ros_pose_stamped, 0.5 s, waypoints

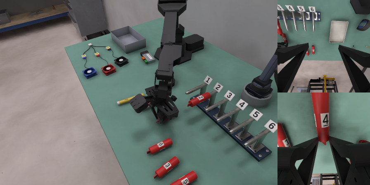R 392 -102 22, 12 0 -99, -1 100 0, 22. L 279 204 302, 1 2 -100, 2 100 2, 66. Camera 620 271 566, -29 -68 -68, -88 47 -9
right_pose: {position: {x: 0.3920, y: -0.1015, z: 0.0218}, orientation: {x: -0.004, y: 0.998, z: -0.002, w: 0.059}}
right_gripper: {position: 0.0225}
left_pose: {position: {x: 0.2786, y: 0.2043, z: 0.3018}, orientation: {x: 0.010, y: 1.000, z: 0.010, w: 0.004}}
left_gripper: {position: 0.0660}

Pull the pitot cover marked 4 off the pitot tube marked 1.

right_pose: {position: {x: 0.3923, y: -0.1013, z: 0.0218}, orientation: {x: -0.004, y: 0.998, z: -0.001, w: 0.064}}
right_gripper: {position: 0.0420}
